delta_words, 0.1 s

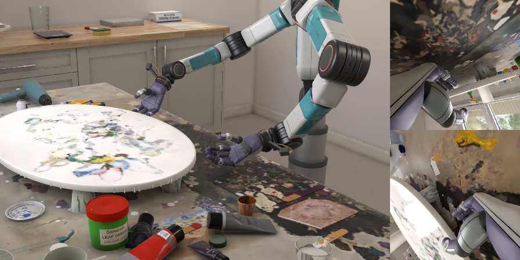R -209 502 1702, -48 -4 -87, -25 96 10, 51, tips 15 15 122, 21 81 123, 4 81 123, -12 82 119, -28 85 105. L 65 505 1295, -86 -41 -31, 47 -87 -16, 52, tips 15 -14 122, 21 -81 123, 4 -81 123, -12 -82 120, -28 -83 106. Camera 593, 0 33 94, 100 -1 0

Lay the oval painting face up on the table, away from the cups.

R left 2 down 6 near 3 tipnear 5 cw 4 tipright 2 open 1t500499500i500501500m500500500r500500500l501498501 L left 5 down 5 near 1 tipnear 7 cw 3 tipright 6 open 1t500500500i500501500m500500500r500500500l500500500
